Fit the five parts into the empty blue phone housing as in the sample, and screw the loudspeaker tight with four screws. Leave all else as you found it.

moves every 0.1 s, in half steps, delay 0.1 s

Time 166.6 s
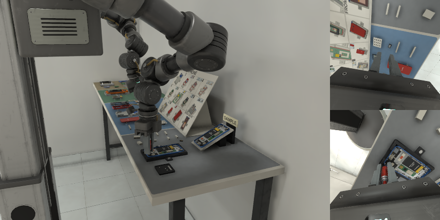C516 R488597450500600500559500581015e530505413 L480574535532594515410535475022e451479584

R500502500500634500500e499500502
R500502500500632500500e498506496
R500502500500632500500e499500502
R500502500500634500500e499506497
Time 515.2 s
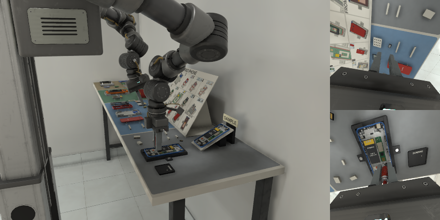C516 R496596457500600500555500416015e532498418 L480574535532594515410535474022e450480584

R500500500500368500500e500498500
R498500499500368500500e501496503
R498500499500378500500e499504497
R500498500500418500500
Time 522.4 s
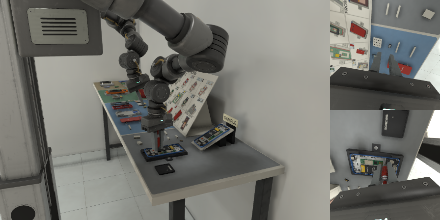C516 R496597457500600499411500454015e530505413 L480574535532594515410535475022e450480584

R498502499500630500500e501500498
R500502500502630501500
R500502500502622501500e497520486
R499502497500582500500
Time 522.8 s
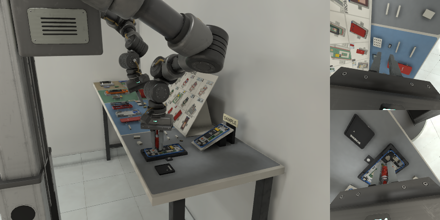C516 R496597457500600500408500540015e530507412 L480574535532594515410535474022e450480584

R499502497500536500500
hold
hold
R500498500
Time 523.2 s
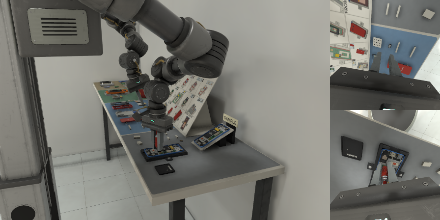C516 R495597457500600500422500562015e530508411 L480574535532594515410535475022e450480584

R500496500500490500500e506478513
R500496500500450500500e510460522
R500496500500404500500
R500498500499376502500
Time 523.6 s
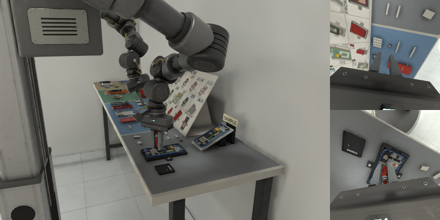C516 R496596457500600500406500535015e531502415 L480574535532594515410535475022e450480584

R500498500500370500500
R501498498500368500500
R501500498498368499500e500486512
R500500500498368499500e500498504
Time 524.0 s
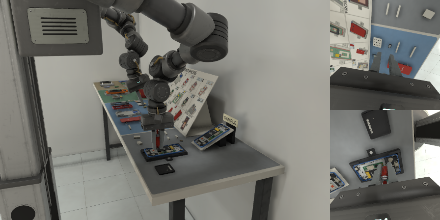C516 R496596457500600500414500449015e532497418 L480574535532594515410535474022e450480584

R499500502500370500500e498506499
R500498500500370500500e500500500
R500500500500368500500e499502497
R500500500500368500500e501500498
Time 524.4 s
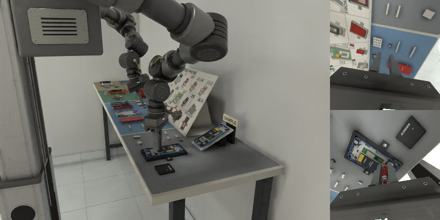C516 R496596457500600500485500401015e532498418 L480574535532594515410535475022e450480584

R500500500500368500500e499500502
R500500500500370500500e500500500
R500500500500370500500e500500500
R500500500500368500500e501502498
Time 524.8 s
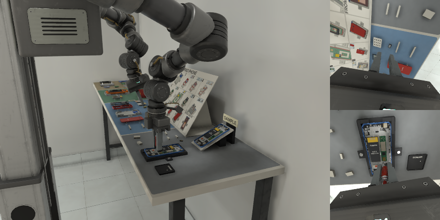C516 R496596457500600500567500426015e532498418 L480574535532594515410535475022e450480584

R500500500500368500500e501502498
R500498500500368500500e499498502
R498498499500378500500e499502497
R498500499500418500500
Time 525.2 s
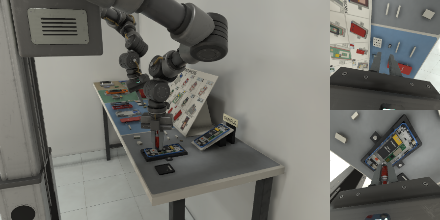C516 R496596457500600500600500505015e532497418 L480574535532594515410535475022e450480584

R498502499500464500500
R500502500e499506497
R500504500500510500500
R500504500500552500500
